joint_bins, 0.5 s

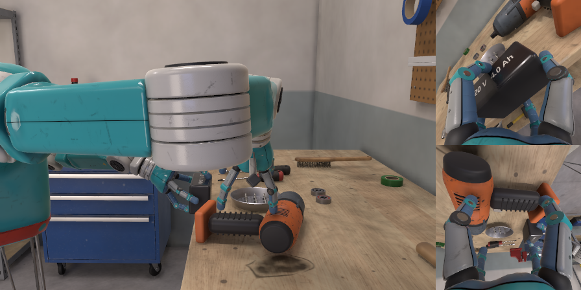R joints 39 91 -35 115 -77 62 124, 436 -359 1013, 30 37 -88, -5 93 38, 125, tips 0 -70 123, 69 0 123, 0 69 124, -69 0 123. L joints 55 13 -63 91 -163 41 -45, 495 -148 940, 55 -72 -41, -78 -62 5, 119, tips 0 69 123, 44 0 123, 0 -63 124, -43 0 122. Torso joints 460. Camera -113 -848 1247, 68 71 -20, 72 -69 0

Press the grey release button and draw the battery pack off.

181 90 99 83 99 209 165 255 128 128 128 128 128 128 128 128 128 128 128 128 131 124 128 119 130 124 127 209 128 128 128 128 128 128 129 128 128 127 128 129 128
